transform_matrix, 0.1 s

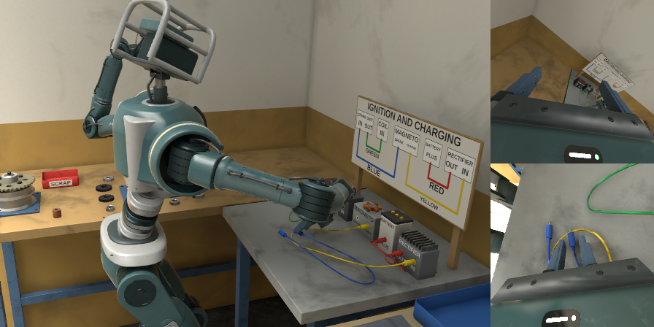R 445 -90 30, -23 57 -79, 92 38 1, 26. L 172 416 463, 96 -5 -29, 8 -91 41, 110. Base. Camera -214 -1315 732, 33 88 -34, 94 -34 3
right matrix: -0.302 0.925 -0.232 0.445 0.725 0.380 0.574 -0.090 0.619 0.005 -0.785 0.030; gripper: 0.026
left matrix: 0.285 0.075 0.955 0.172 0.417 -0.908 -0.053 0.416 0.863 0.413 -0.290 0.463; gripper: 0.110
base: 0.000 0.000 0.000

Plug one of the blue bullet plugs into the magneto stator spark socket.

right matrix: -0.299 0.926 -0.229 0.443 0.726 0.377 0.576 -0.083 0.620 0.006 -0.785 0.017
left matrix: 0.286 0.075 0.955 0.172 0.417 -0.908 -0.053 0.416 0.863 0.413 -0.290 0.463
